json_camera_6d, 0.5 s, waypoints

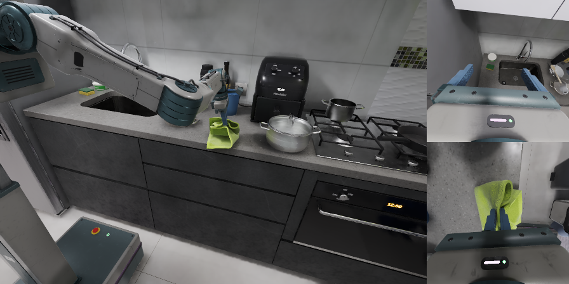R 56 -94 940, 20 81 55, -17 58 -79, 9. L -952 -736 841, 20 9 98, 96 18 -22, 110. Camera 1411, 3 -85 -52
{"right": {"position": [0.056, -0.094, 0.940], "rotation": [0.965, -0.058, -0.255, -0.174, 0.585, -0.792], "gripper": 0.009}, "left": {"position": [-0.952, -0.736, 0.841], "rotation": [0.190, -0.981, 0.048, 0.961, 0.176, -0.215], "gripper": 0.110}}

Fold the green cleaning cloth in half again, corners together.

{"right": {"position": [0.052, -0.019, 0.931], "rotation": [0.974, -0.081, -0.210, -0.125, 0.584, -0.802], "gripper": 0.005}, "left": {"position": [-0.952, -0.736, 0.840], "rotation": [0.190, -0.981, 0.047, 0.961, 0.175, -0.215], "gripper": 0.110}}
